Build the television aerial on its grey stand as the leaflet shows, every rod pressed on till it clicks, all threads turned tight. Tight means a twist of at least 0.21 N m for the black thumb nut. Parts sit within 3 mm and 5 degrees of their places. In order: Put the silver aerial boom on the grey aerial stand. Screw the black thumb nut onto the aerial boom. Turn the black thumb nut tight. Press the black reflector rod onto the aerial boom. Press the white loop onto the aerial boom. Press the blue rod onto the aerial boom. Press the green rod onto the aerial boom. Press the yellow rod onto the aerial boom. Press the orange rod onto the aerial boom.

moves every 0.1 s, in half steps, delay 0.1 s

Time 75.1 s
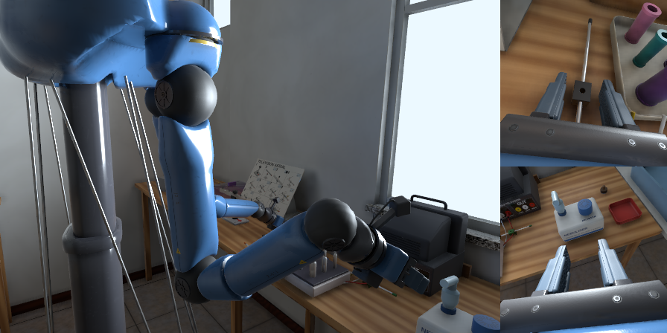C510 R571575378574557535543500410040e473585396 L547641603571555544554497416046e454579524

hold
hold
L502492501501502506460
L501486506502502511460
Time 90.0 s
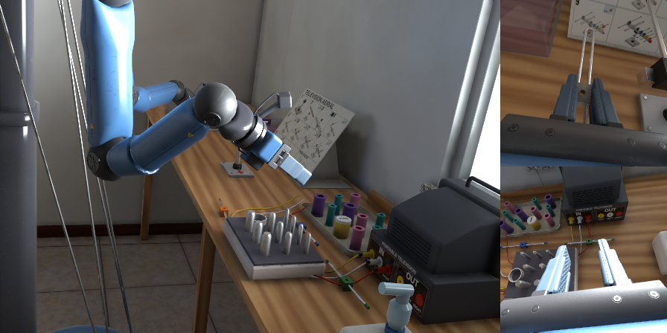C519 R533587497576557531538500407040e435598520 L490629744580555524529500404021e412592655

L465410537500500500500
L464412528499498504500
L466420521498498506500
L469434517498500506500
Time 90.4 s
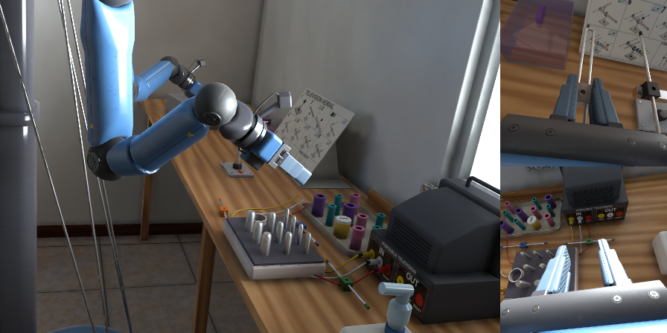C519 R533587497576557531538500407040e435598520 L482610751579556524530499405021e411590661

L477452512498500506500
L482466509
L490482505499500502500
L497494501
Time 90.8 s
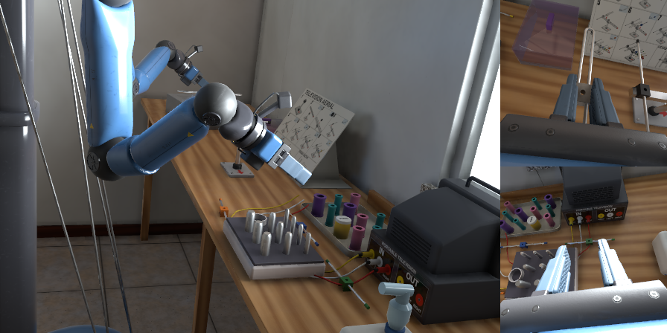C519 R533587497576557531538500407040e435598520 L477600753577559524530499405021e410588665

hold
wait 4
L501500498
hold
hold
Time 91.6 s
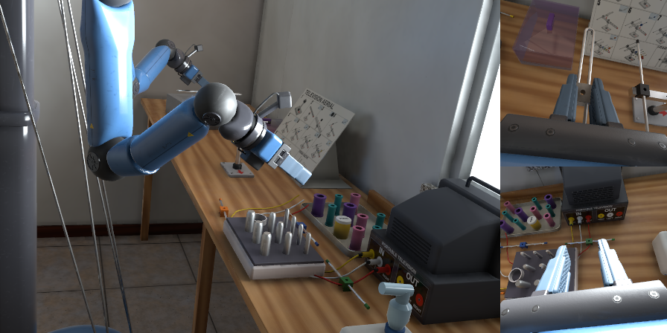C519 R533587497576557531538500407040e435598520 L477600753577559524530499405021e410588666

hold
B501497500
B503487500
B506474499
L504496493502500501500 B510460499
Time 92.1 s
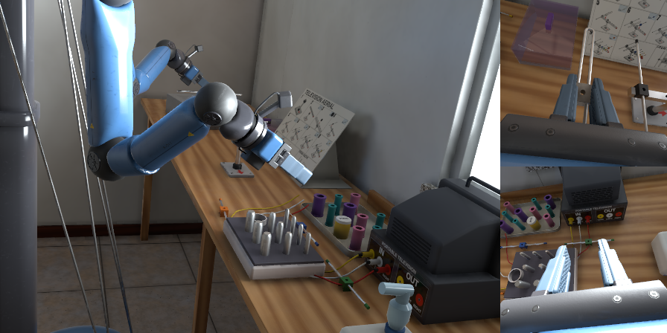C519 R533587496576557531538500407040e436598518 L478601752577559523530499405021e412588664

B512450499
B513443499
B514442498
B514444498
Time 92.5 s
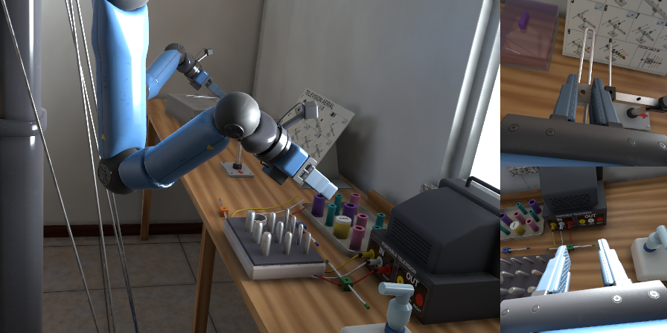C519 R542587480576557531537500407040e447598499 L488600736577559523529499404021e423588646

B512450498
B510458499
B507469500
B504482500
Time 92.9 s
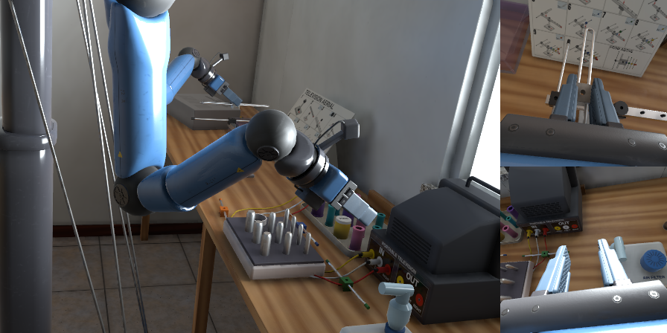C519 R556588455576557530537500407040e459598479 L503600712577559523529500404021e435588625

hold
hold
hold
hold
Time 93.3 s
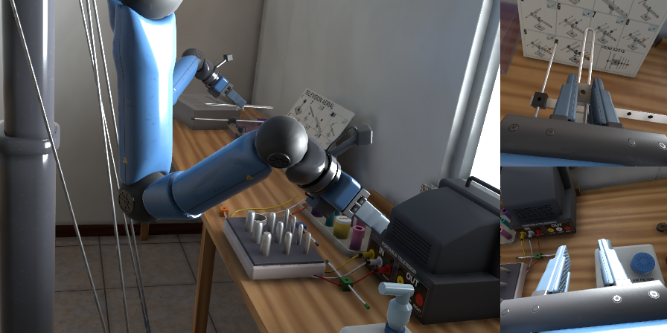C519 R558588451576557531537500407040e461598475 L505600708577559523529500404021e437588621

hold
hold
hold
hold
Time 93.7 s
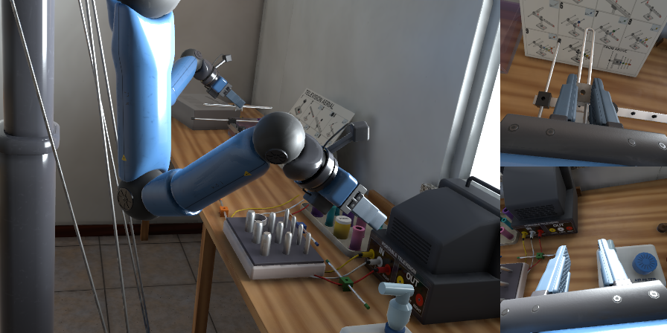C519 R558587451576557530537500407040e461598475 L505600708577559523529500404021e437588621

hold
hold
L500518500
L501534498
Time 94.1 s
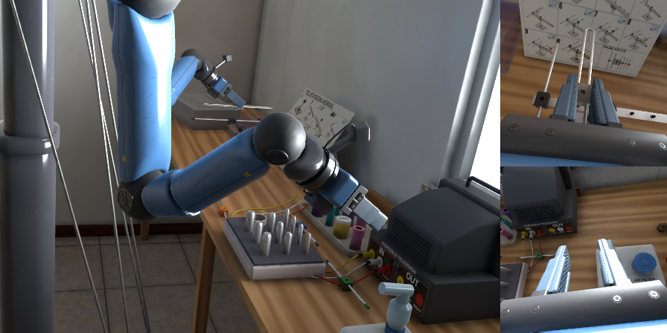C519 R558587451576557530537500407040e461598475 L505600708578559523529500404021e437588621

L501542496
L501542498
L500536500
L497524501
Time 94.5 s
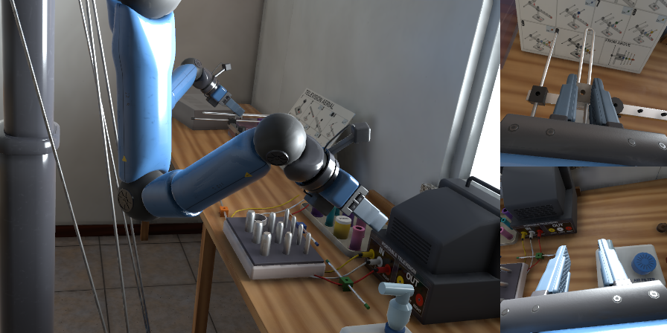C519 R558587451576557530537500407040e461598475 L505608708578559523529500404021e437589619

hold
hold
L500498500
hold
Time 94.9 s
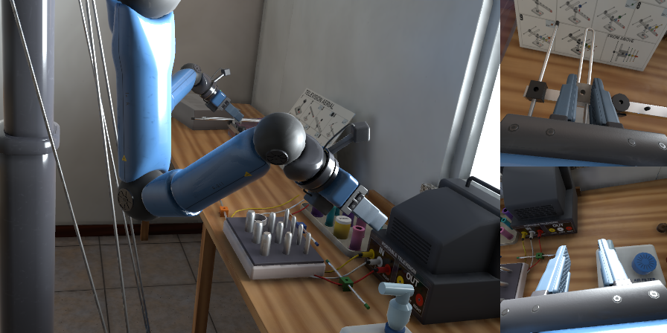C519 R558587451576557530537500407040e461598475 L505612708578559523529500404021e437589619

hold
L500500500
hold
L501500498
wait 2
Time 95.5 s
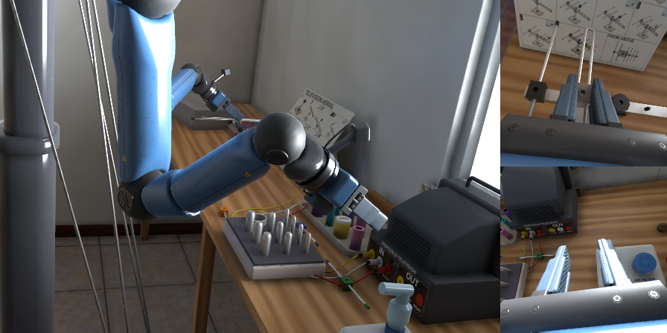C519 R558587451576557530537500407040e461598475 L505612708577559523529500404021e437589619

L500498500
hold
L500500500
L501504498502500501500
L503508497
L501512498
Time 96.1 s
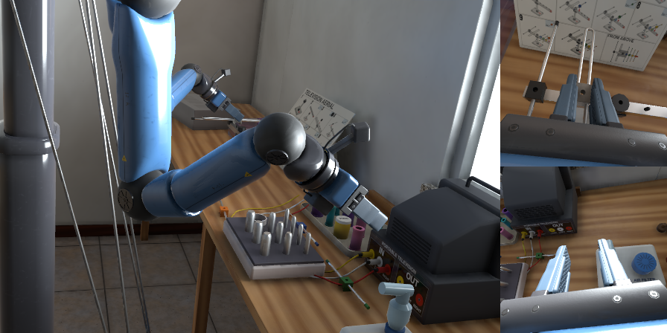C519 R558587451576557530537500407040e461598475 L505612708577559523529500404021e437589619

L501516498
L500516500
L500512500
hold
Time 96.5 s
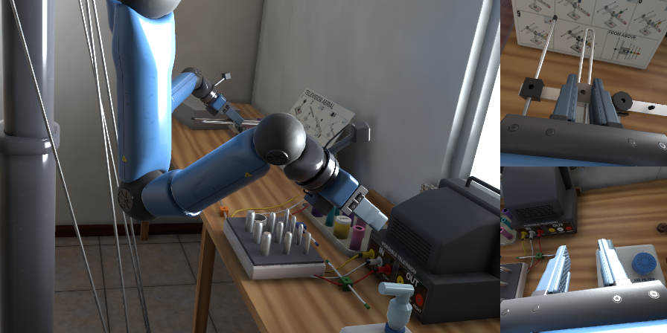C519 R558587451576557530537500407040e461598475 L506616708577559524529501404021e437590618

L500502500
hold
hold
L498512499
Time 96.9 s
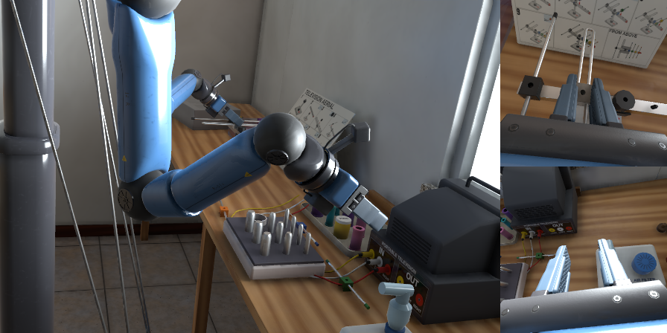C519 R558587451576557530537500407040e461598475 L506617708577559524529501404021e437590618

L498524499
L498532499
L500542500
L500542500
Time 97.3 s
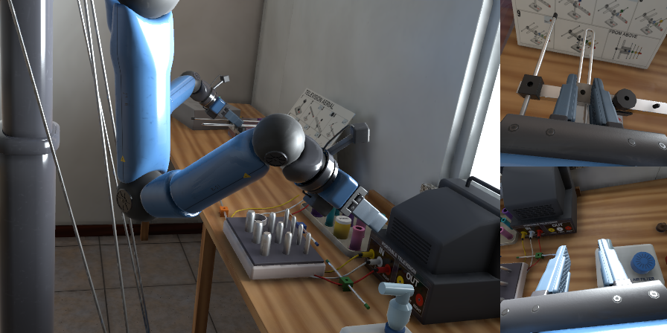C519 R558587450576557530537500407040e461597475 L506617708579557524529502404021e436590618

L500540500
L500524500
L500508500
L500500500
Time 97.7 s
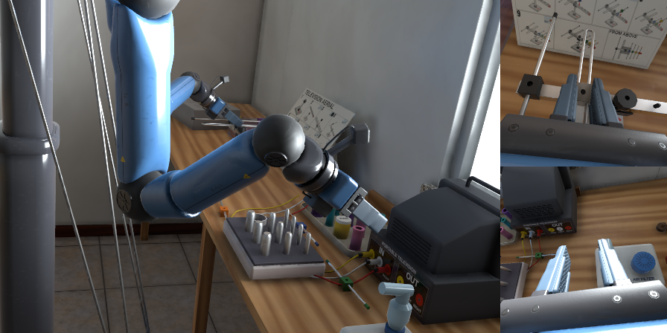C519 R558588451576557530537500407040e461598475 L506618708578557524529501404021e436590618

L500494500
L500492500
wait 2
L500494500500500500513
hold
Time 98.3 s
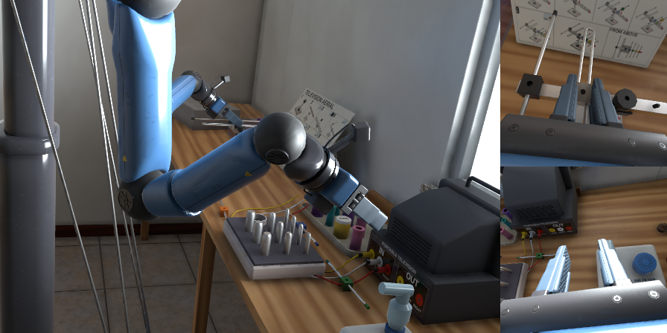C519 R558587451576557530537500407040e461598475 L506618708578559523529500404021e436590618

L500496500
L499500497499500502500
hold
hold
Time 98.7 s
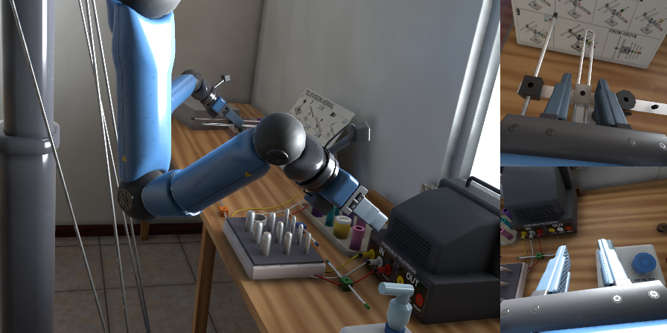C519 R558587451576557530537500407040e461598475 L506617708577559524529500404034e437590618

hold
hold
hold
L501482498
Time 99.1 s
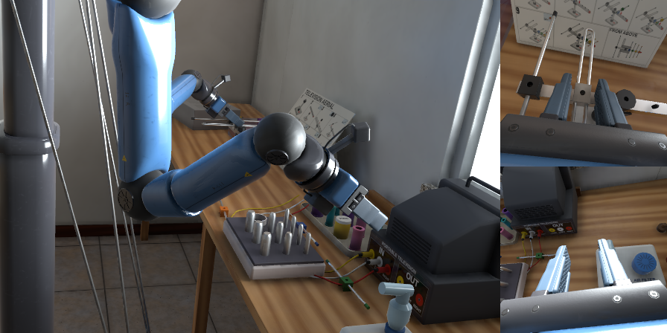C519 R558587451576557530537500407040e461598475 L506617708577559523529500404034e437590618

L502466494500502500500
L511460472500510500500
L522464446500520500497
L535480417499528502500
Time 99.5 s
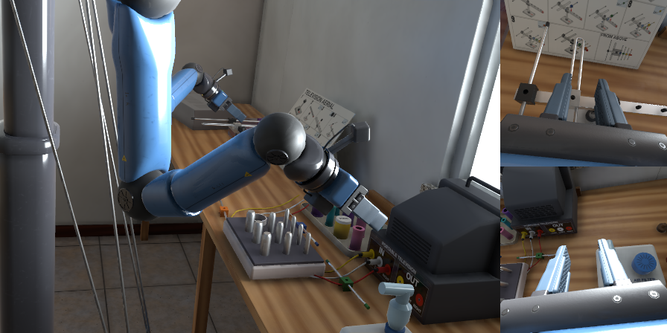C519 R558587451576557530537500407040e461598475 L507611705578559521526500403034e437590618

L545496395499536502500
L545504386500540500500
L543508386500540500500
L545510386500540500500
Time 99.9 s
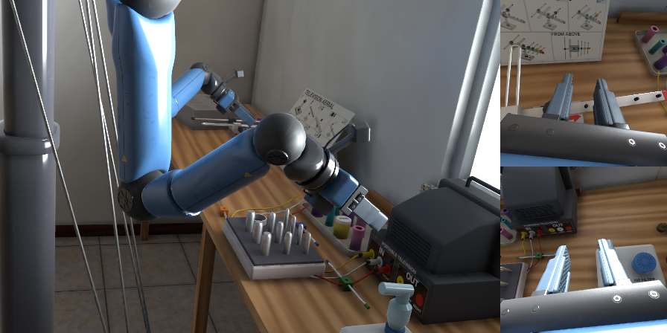C519 R558587451576557530537500407040e461598475 L516609681580560498497501400031e438592611

L543512386499540502500
L543512386497540501500
L543510386498540499500
L541510387500540500500
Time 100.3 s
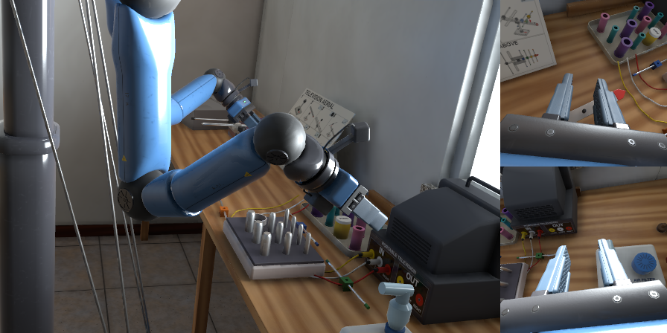C519 R558587451576557530537500407040e461598475 L526612656575561475468500405031e440594605

L539512386500540500500
L540516389500540500500
L539518391500540500500
L539522391499540502500
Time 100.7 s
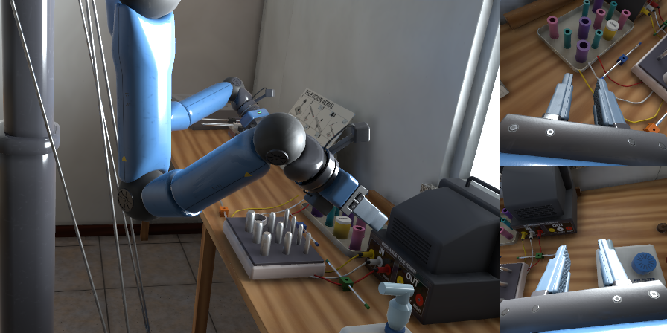C519 R558587451576557530537500407040e461598475 L535615631564561454441501419031e443594601

L538526390497538501500
L538530395498538499500
L538534397500540500500
L537538398500540500500
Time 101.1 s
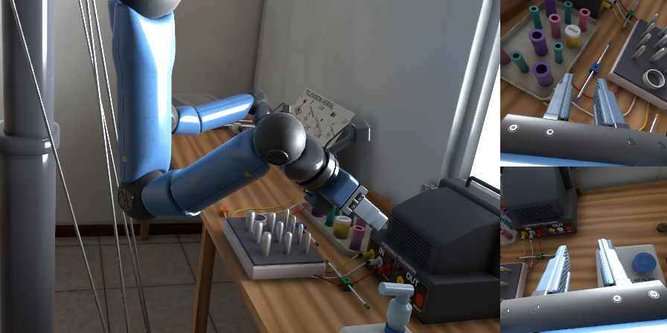C519 R558587451576557530537500407040e461598475 L543621607547561436420500440031e449593599

L535542404498538499500
L528546419498534499500
L520548439500528500500
L511544466500518500500
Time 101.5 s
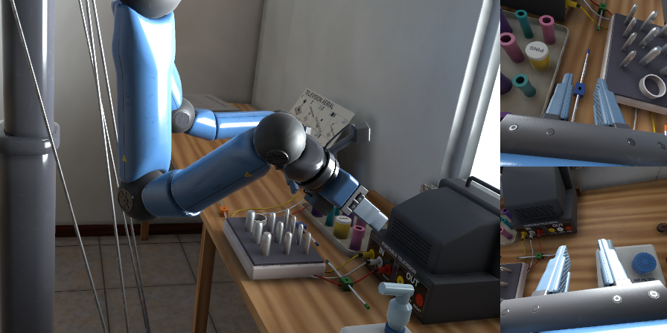C519 R558587451576557530537500407040e461598475 L550631587528561425406499465031e460589598

L504536489501508498500
L498520499
L497506501500500500500
hold
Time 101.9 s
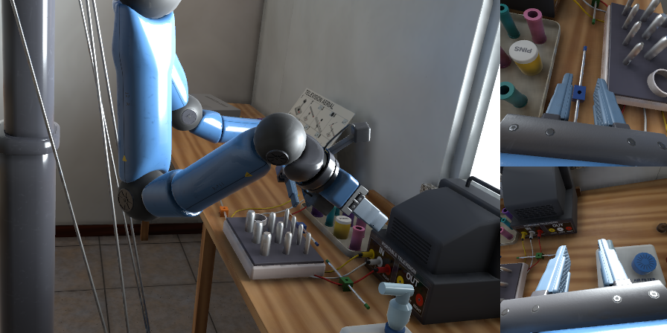C519 R558587451576557530537500407040e461598475 L551638584523561424404500471031e465587598

hold
L505516491
L507532483
L507538479
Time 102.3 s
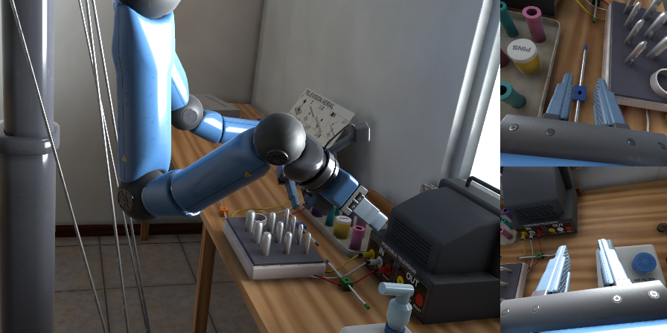C519 R558587451576557530537500407040e461598475 L552640583523560424404500471031e465587598

L508538482
L504538489
L501532496
L500522500
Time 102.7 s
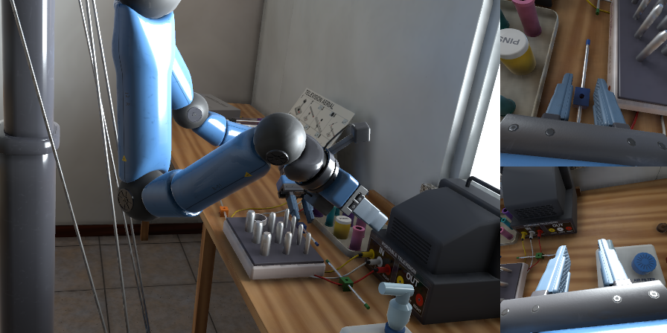C519 R558587451576557530537500407040e461598475 L553649579523560424404500471031e469585598

L499514502
hold
hold
L500500500
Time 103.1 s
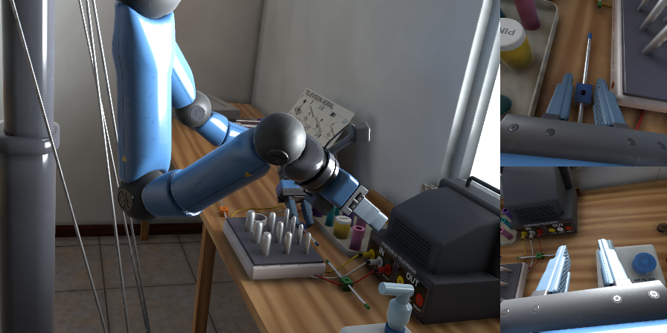C519 R558587451576557530537500407040e461598475 L553651580523560424404500471031e470584599

hold
L500500500500500500469
L500498500
hold
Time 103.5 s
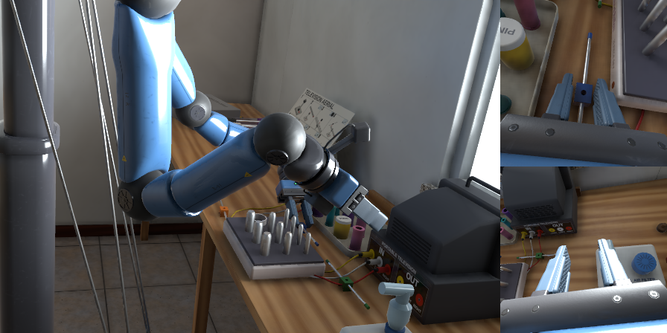C519 R558587451576557530537500407040e461598475 L553651580523560424404500471031e471584599

hold
hold
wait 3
L500482500
L499462502500498500500
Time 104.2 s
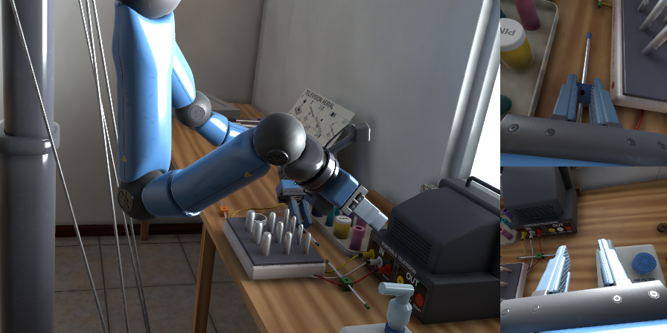C519 R558587451576557530537500407040e461598475 L553651580523560424404500471021e470584599

L498442512502486501500
L497428528502472501500
L489426560502458501500
L481432591502450501500
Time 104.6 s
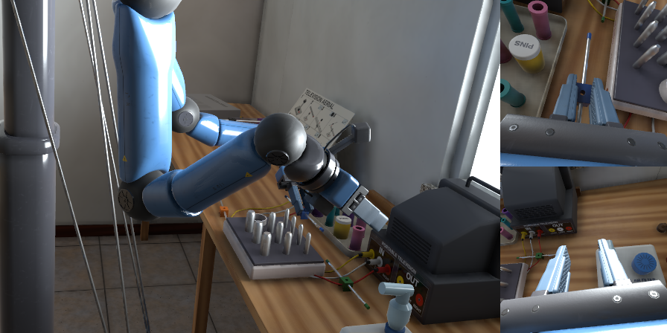C519 R558587451576557530537500407040e461598475 L553640583531562428408500460021e461589596

L476442608500446500500
L472450613499444502500
L467456615499444502500
L463460616502444501500
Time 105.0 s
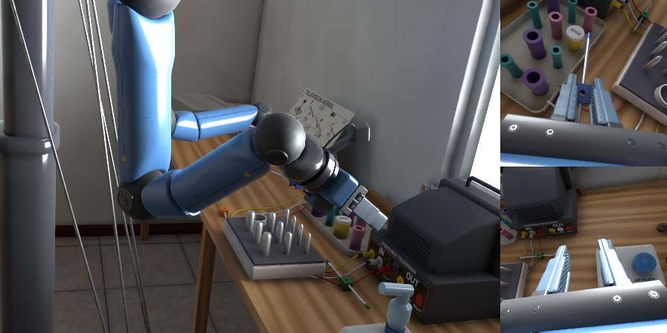C519 R558587451576557530537500407040e461598475 L548626605556563446431500428021e447594595

L456464616502444501500
L452466617500444500500
L452468617499442497500
L451472619501442498500
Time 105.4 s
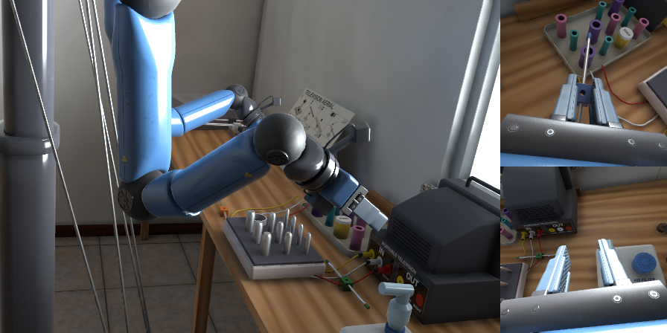C519 R558587451576557530537500407040e461598475 L538618630573563474466500406021e437596593

L447474619501444498500
L446474621501444496500
L444476621501448496500
L444478616501456496500
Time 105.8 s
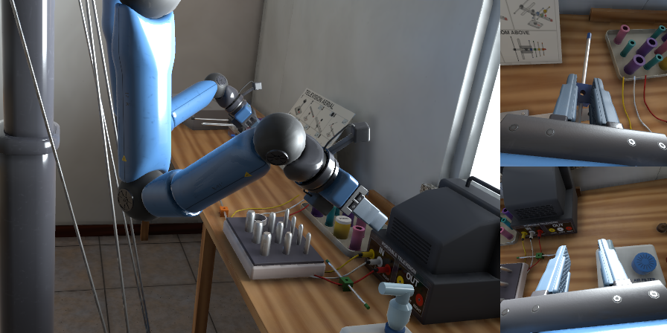C519 R558587451576557530537500407040e461598475 L527612656579561506508500400021e433597592

L450484602501474498500
L458492583
L471504558
L483514534502498501500
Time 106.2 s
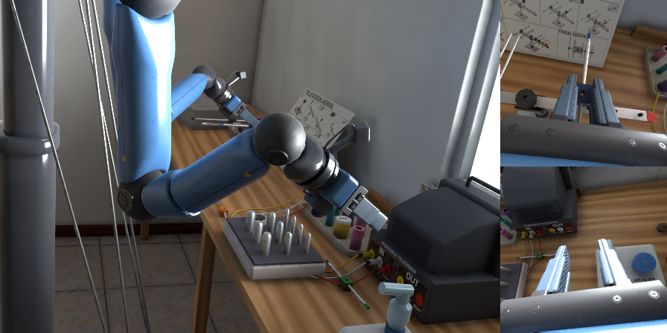C519 R558587451576557530537500407040e461598475 L516608677577560522528500404021e434596597

L493512515
hold
hold
hold
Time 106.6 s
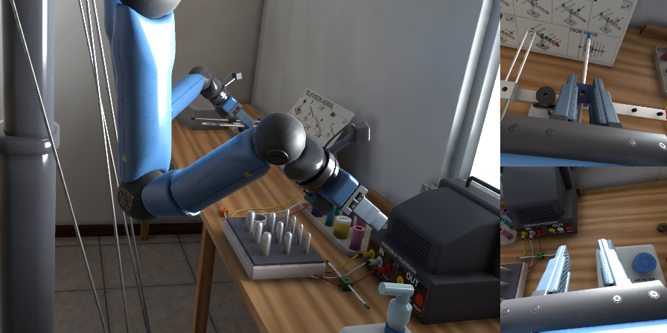C519 R558587451576557530537500407040e461598475 L514610682577560523529500404021e434596599

L496508499499500502500
L494514498499500504500
L496516499497500503500
L499514497
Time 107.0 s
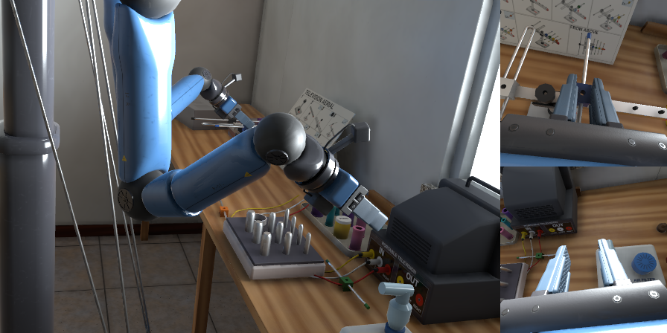C519 R558587451576557530537500407040e461598475 L514612682576561523529501404021e434596599

L501512498
L500514500
L500514500
L500512500
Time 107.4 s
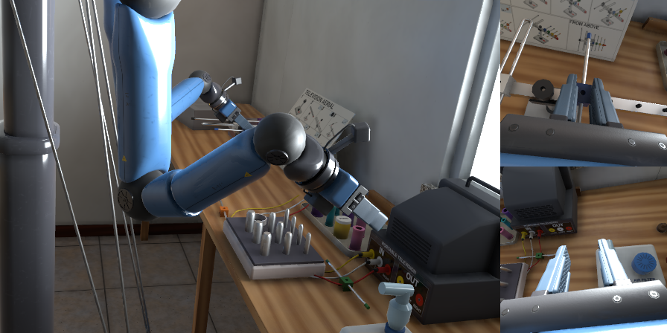C519 R558587451576557530537500407040e461598475 L514614681575562522529500404021e434596599

hold
L498502499
hold
hold
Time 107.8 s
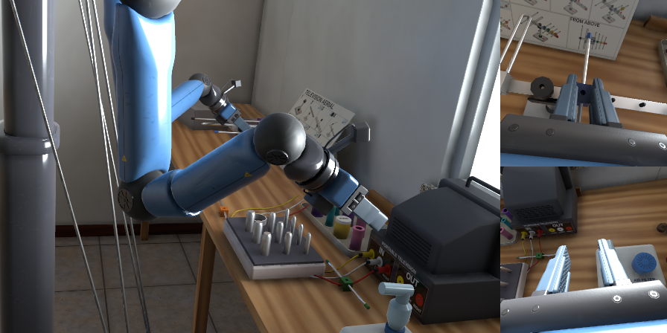C519 R558587451576557530537500407040e461598475 L514617681576562522529500404021e434596598

L500512500
L500524500
L498532499
L498540499
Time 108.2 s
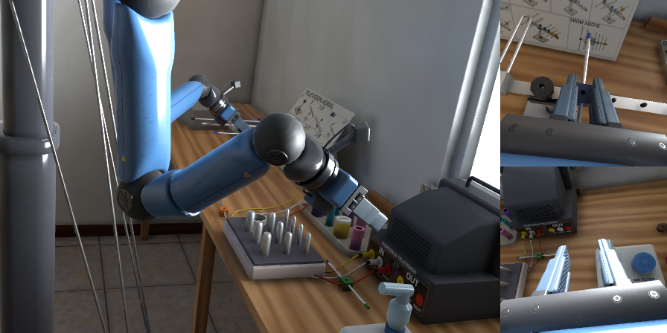C519 R558587451576557530537500407040e461597475 L514617681576560523529500404021e434596598

L500542500
L500538500
L500522500
L500508500
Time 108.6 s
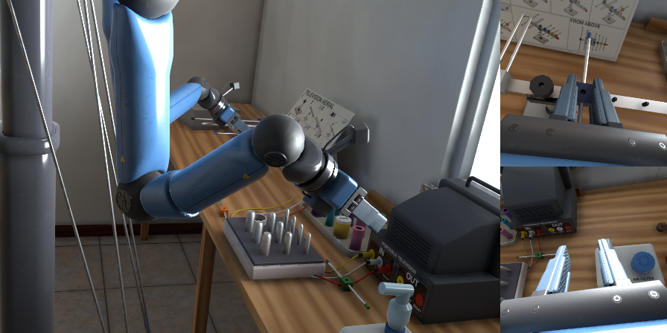C519 R558588450576557530537500407040e461597475 L514618681577559523529501404021e433596598

L500498500
L500492500
hold
L500490500
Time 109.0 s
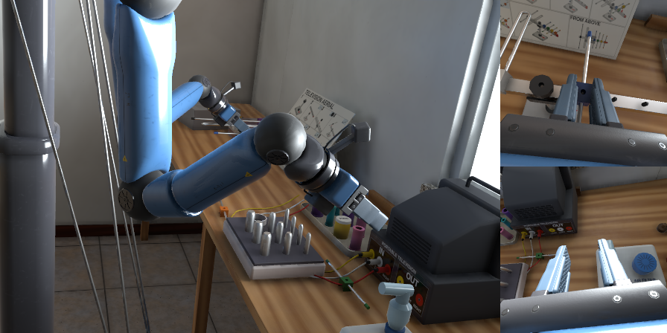C519 R558587452576557530537500407040e461598475 L514618681576562522529500404021e433596598

hold
hold
L500492500502500501513
L500494500
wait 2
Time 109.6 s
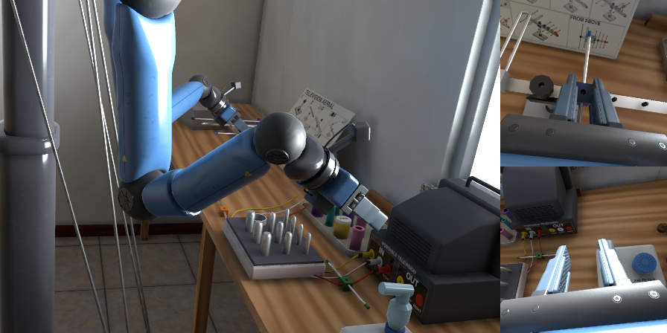C519 R558587451576557530537500407040e461598475 L514617682576561523529500404028e434596598

hold
hold
hold
hold
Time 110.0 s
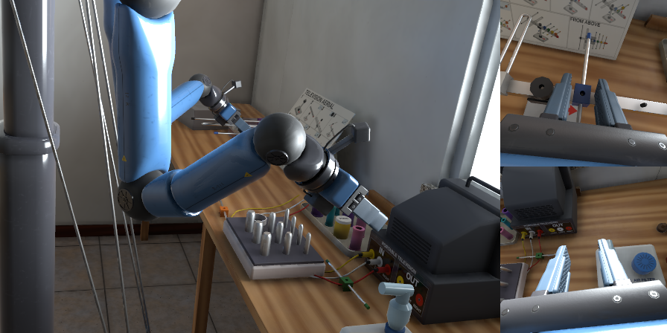C519 R558587451576557530537500407040e461598475 L514617681575562523529500404034e434596598

hold
R505516523499486502506 L498482499
R512532548499470504500 L499464496500502500500
R518546569496456505500 L505450477500508500500
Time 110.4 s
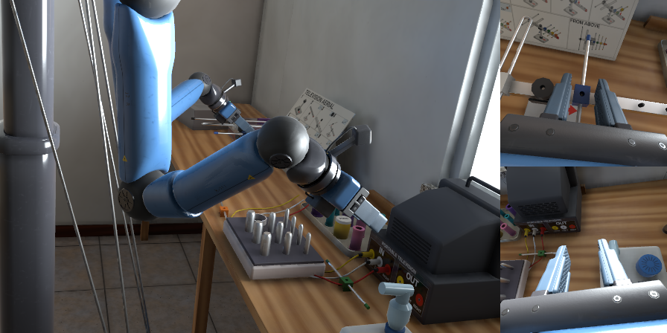C519 R559590455573558536544500410040e461598475 L513615681575562523529500404034e434596598

R518556581494446506500 L513444454501514498500
R518562588494442506500 L521450423499522497500
R518562588494440506500 L526460395499528497500
R518562588494440506500 L527464383499528497500
